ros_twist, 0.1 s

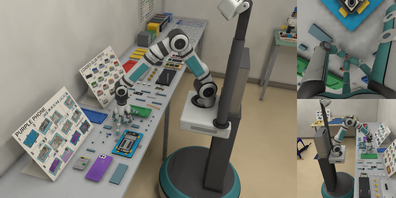R 509 212 10, 0 -1 -100, 98 -22 0, 18, tips 0 -17 132, 113 -37 129, 10 14 133, -10 14 132, -114 -37 128. Base. Camera 19 1341 1033, 23 -79 -57, -96 -29 1

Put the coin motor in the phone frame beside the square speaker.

twist: {linear: {x: 0.000, y: 0.000, z: 0.000}, angular: {x: 0.00, y: 0.00, z: 0.00}}
gripper: {position: 0.012}
thumb: {thumb_x: 0.000, thumb_y: 0.025, thumb_z: 0.000}
index: {index_x: 0.000, index_y: 0.000, index_z: 0.000}
middle: {middle_x: -0.016, middle_y: -0.021, middle_z: -0.001}
ring: {ring_x: 0.016, ring_y: -0.021, ring_z: -0.001}
little: {little_x: 0.010, little_y: 0.005, little_z: 0.010}
cmd_vel: {linear: {x: 0.000, y: 0.000}, angular: {z: 0.00}}
